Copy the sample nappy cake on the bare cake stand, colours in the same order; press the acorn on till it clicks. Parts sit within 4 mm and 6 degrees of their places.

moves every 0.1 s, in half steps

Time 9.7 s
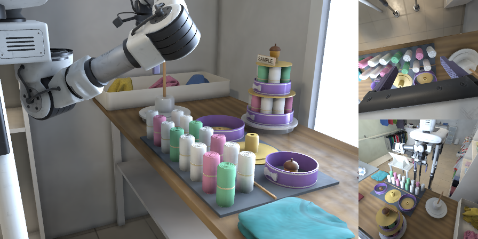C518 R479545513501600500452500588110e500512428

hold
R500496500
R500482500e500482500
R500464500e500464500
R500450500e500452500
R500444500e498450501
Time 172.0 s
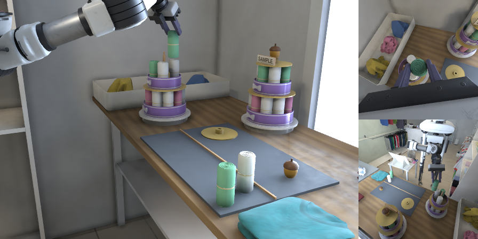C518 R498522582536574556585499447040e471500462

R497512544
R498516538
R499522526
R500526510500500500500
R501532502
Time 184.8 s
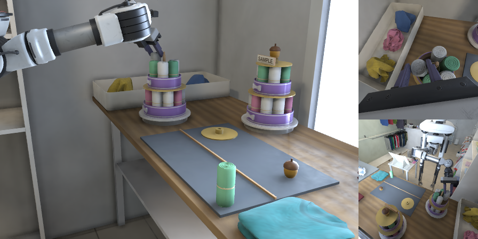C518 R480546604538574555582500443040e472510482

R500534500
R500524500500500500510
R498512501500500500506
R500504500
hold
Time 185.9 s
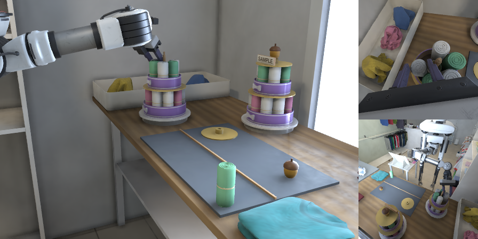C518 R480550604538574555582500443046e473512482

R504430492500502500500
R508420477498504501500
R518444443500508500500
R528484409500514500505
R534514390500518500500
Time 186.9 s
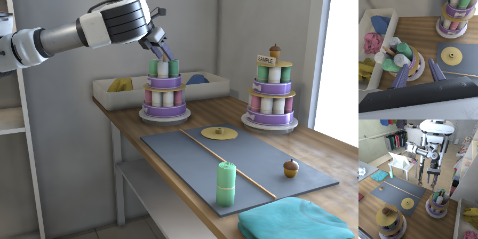C518 R492543565549574546568500427051e472507448

R533528388500518500500
R533526388500516500500
R534526390498516501500
R534526390498518501500
R534528390498518501500
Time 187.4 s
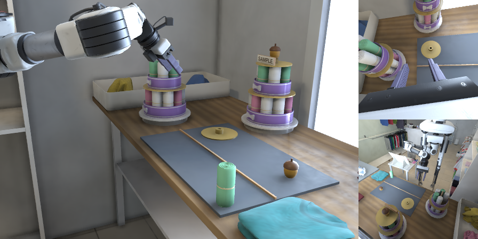C518 R501550536555574538556500417051e465512423

R533528388500518500500
R533526388499518498500
R531526389499518498500
R533526391498518501500e444514429
R534526390500518500500e441512434
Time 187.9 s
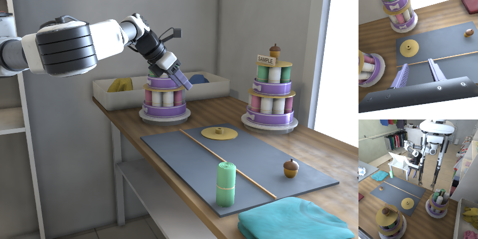C518 R509557507561574528543499410051e452518403

R533528388500518500500e439516438
R533528388500518500500
R533526388498516501500
R533526388500516500500
R533526388499518498500
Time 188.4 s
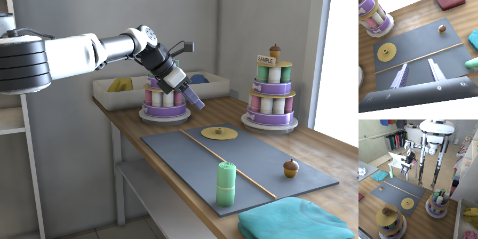C518 R518564479564574519529499404051e436523388

R533526391499518498500
R533528391498518501500
R533528388500518500500e454510477
R532526386500518500500e455508478
R531526389500518500500
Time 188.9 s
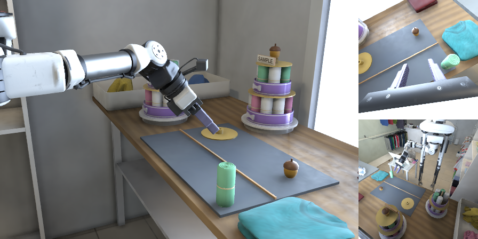C518 R526571450566574508513499401051e423527381

R531526392500518500500
R530526397499516498500
R524520417499512498500
R515514442500510500500
R508508470
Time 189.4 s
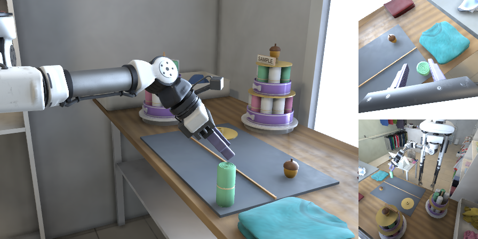C518 R533576427567574500501499400051e417531378

hold
hold
hold
R500510500
R500522500
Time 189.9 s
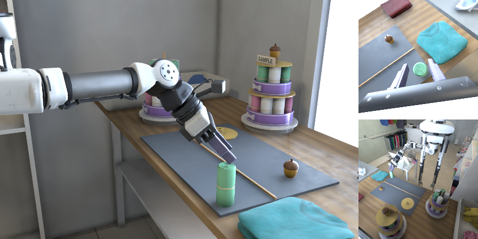C518 R533578425567574499500499400051e417531378

R500532500
R501534502
R501532502
R500528500
hold
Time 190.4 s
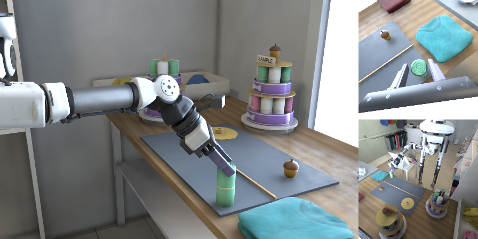C518 R533585426567574499500499400051e417536378

R500506500
hold
R500502500498500501479
hold
hold
hold
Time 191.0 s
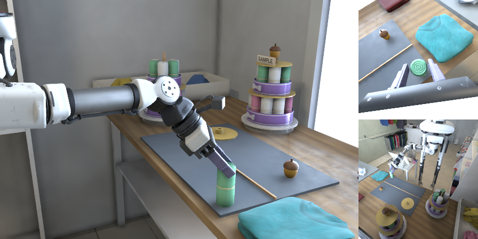C518 R533586425567574499500498400043e417536378

hold
hold
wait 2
R498482504
R495462513
R488440535e508464501
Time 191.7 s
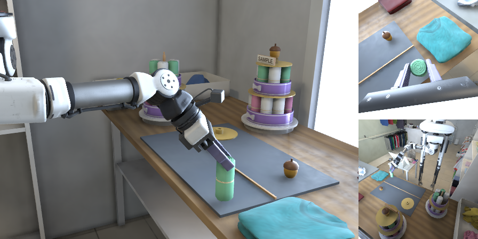C518 R533583426567575499500498400040e417535378

R481432560e519458506
R475434582500502500500e531458512
R470444593e540466518
R469448598500502500500e545466522
R469456598500502500500e554468530
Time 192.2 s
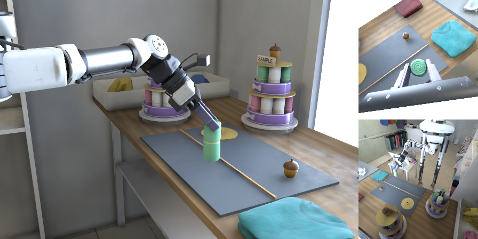C518 R526566449567574498499498400040e425525381

R469460601e557466535
R468460604500502500500
R468462604
R468464604501502502500
R470464603501502502500
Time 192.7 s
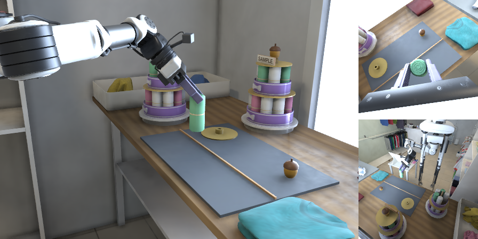C518 R517556476567575497497499400040e441517392

R468464604500502500500
R468464604500502500500
R467464602500502500500
R469464601500502500500
R470462603500502500500
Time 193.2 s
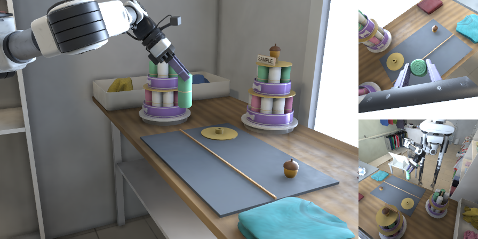C518 R509547502567574496495499400040e457508412

R468464604500502500500
R468464604500502500500
R468462604500502500500
R468462604
R468462604502502499500
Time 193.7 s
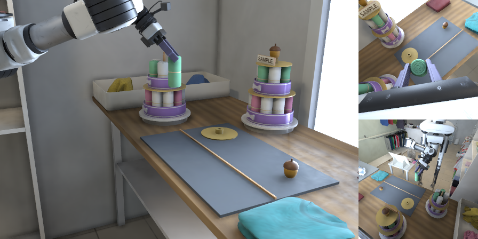C518 R501537529566575495493499400040e468500439

R468464604
R468464604500502500500
R468464604500502500500
R468464604
R468464604502502499500
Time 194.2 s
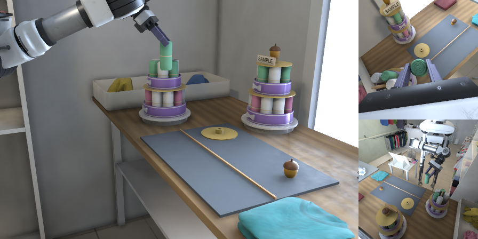C518 R493528555566575494491500400040e469494467

R468462604
R470464605500502500500
R470464605
R468466606502502499500
R467468605
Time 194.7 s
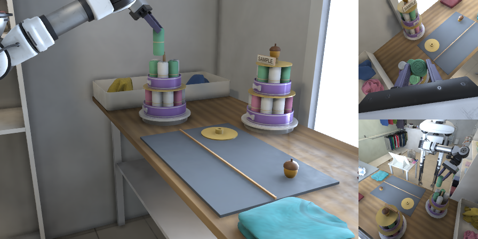C518 R484519582565575493489500401040e461490495

R468474606
R470486605500502497500
R469502598
R478520570
R489532540
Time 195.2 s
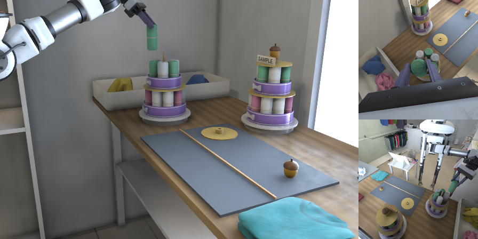C518 R477519604566575492487500401040e446493520

R500524514
R501510504
R500502500
hold
hold
hold
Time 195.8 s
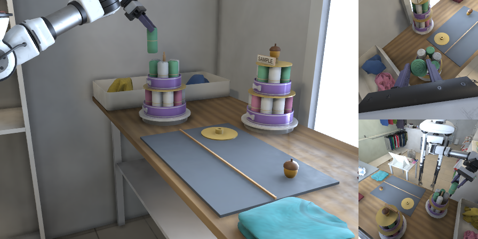C518 R477521605566575492488501401040e445495521

R514504500
R530508501
R543510501
R546510502501500502500
R546510502
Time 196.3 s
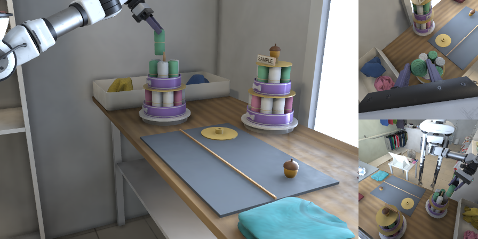C518 R486523606565575492487501401040e446496521

R543514501500500500500
R527520500
R511526502
R503532500
R500538500
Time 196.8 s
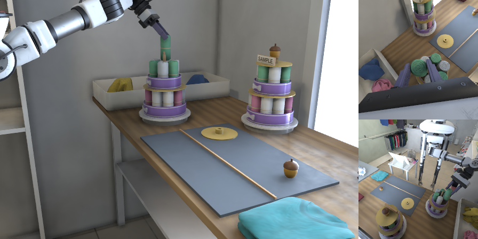C518 R490529606566575492487500401040e448500522

R500550500
R500560500
R500568500
R500566500
R500558500
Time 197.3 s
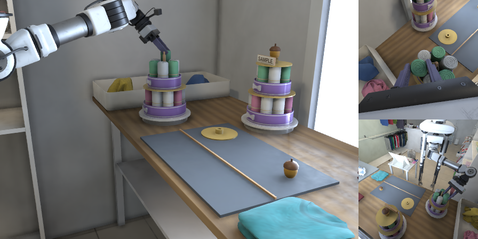C518 R491543606566575492487500401040e451506520

R498546501
R499534498
R499524498500500500510
R500514500500500500506
hold
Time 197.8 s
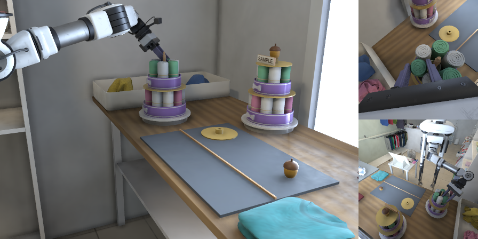C518 R491552606566575492487500401040e453510520

hold
hold
hold
hold
hold
R500480500
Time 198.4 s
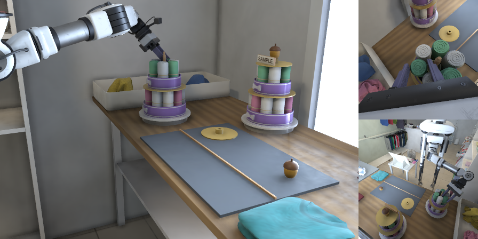C518 R491552606566575492487500401046e453510520

R502458499
R507430493500498500500
R516420481498494501500
R539444455498488501500
R560488430500482500497
